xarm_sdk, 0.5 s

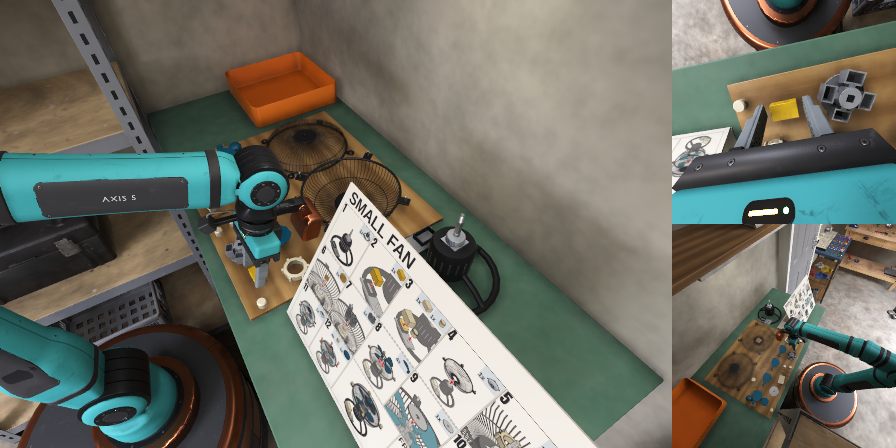R 435 -66 37, -26 0 -97, -1 100 0, 51. Base. Camera 385 -523 637, 31 59 -74, 86 -51 -5
arm.set_servo_cartesian([435.0, -65.9, 37.5, -180.0, -15.0, -179.2])
arm.set_gripper_position(390)
base.move(0.0, 0.0, 0.0)

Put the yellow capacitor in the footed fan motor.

arm.set_servo_cartesian([435.4, -66.0, 36.2, -180.0, -14.9, -179.2])
arm.set_gripper_position(94)
base.move(0.0, 0.1, 0.0)
